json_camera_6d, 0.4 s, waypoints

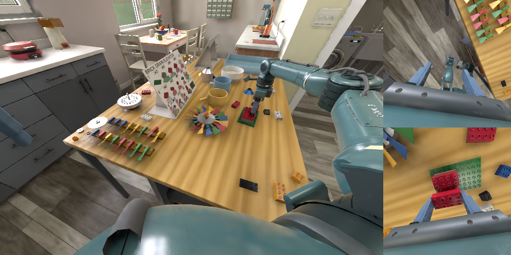R 337 -106 693, 2 73 68, 50 -60 63, 63. L -345 32 224, -2 72 69, 90 -29 32, 73. Base. Head -20 44. Camera 1298, 0 -72 -69
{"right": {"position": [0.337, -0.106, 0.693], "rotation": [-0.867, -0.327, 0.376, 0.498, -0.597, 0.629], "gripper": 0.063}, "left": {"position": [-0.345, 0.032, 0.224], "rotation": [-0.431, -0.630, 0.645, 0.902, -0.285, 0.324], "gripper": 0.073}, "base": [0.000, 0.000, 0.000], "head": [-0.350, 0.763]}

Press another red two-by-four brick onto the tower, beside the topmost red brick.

{"right": {"position": [0.339, -0.106, 0.697], "rotation": [-0.867, -0.328, 0.376, 0.498, -0.598, 0.627], "gripper": 0.053}, "left": {"position": [-0.344, 0.031, 0.223], "rotation": [-0.431, -0.631, 0.645, 0.902, -0.285, 0.324], "gripper": 0.073}, "base": [0.000, 0.000, 0.000], "head": [-0.348, 0.763]}
